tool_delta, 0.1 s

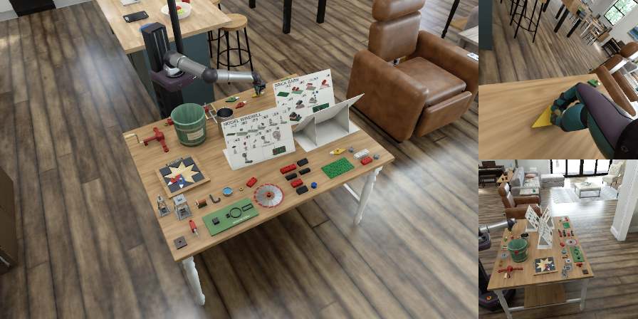R 60 1528 2133, 0 100 0, 38 0 93, 6, tips 15 35 126, 24 57 126, 6 56 127, -10 40 66, -21 39 59. Base. Camera 1556, -4 72 69, 100 5 0

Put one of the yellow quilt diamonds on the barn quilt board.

R500499502500500500494t500506499i500497499m500497498r500500498l500500499 B500500500
